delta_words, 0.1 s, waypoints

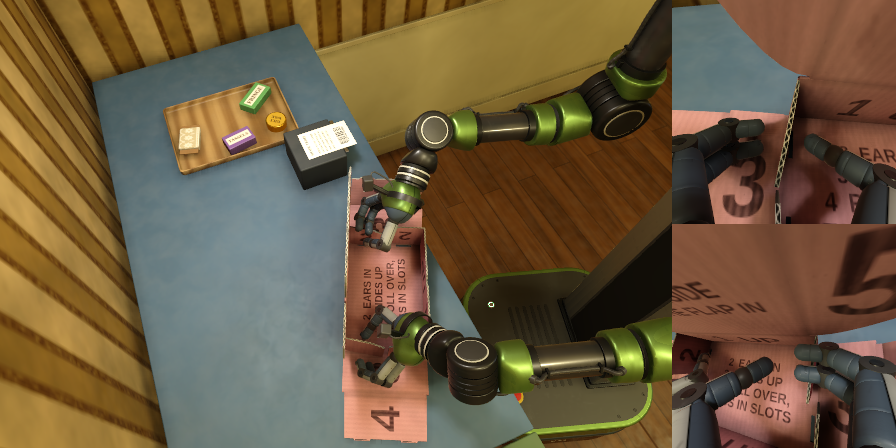R 27 842 475, -58 76 -28, -14 24 96, 20, tips 0 -19 130, 12 18 131, -12 17 130. L 19 899 270, -74 68 3, 5 1 100, 38, tips 0 28 129, 12 -27 131, -12 -27 130. Base. Camera 921, -3 86 52, 100 3 0

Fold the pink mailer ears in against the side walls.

R down 6 tipnear 1 open 4t500500500i500500500m500509506 L down 2 away 3 tipaway 2 close 12t500493500i500507500m500506500 B500500500
